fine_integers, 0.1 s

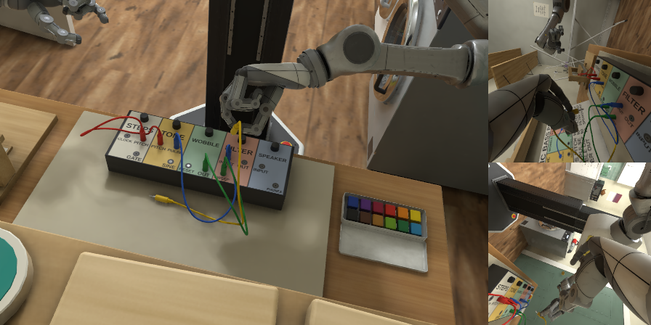R 382 -230 972, 24 91 -35, -97 26 1, 39, tips 13 13 128, 16 89 130, 6 47 80, -11 44 72. L 504 73 926, 71 -28 -64, 13 95 -27, 0, tips 18 -40 122, 19 -60 124, 7 -49 67, -11 -47 60. Base. Camera 1006 137 1466, -62 -5 -78, -20 98 10
38166,-23044,97179,-12381,16146,8629,3867,1289,1274,12847,1611,8864,12981,649,4659,8026,-1108,4380,7163,50350,7293,92574,201,23010,-3863,0,1792,-4016,12247,1905,-5956,12389,725,-4884,6726,-1084,-4658,6010,0,0,0

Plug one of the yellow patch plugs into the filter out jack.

38158,-23044,97184,-12394,16158,8612,3867,1289,1274,12847,1611,8864,12981,649,4659,8026,-1108,4380,7163,49256,8513,91295,1784,22220,-3521,0,1892,-5416,11647,2105,-4763,11780,724,-4889,6724,-1083,-4666,6013,0,0,0
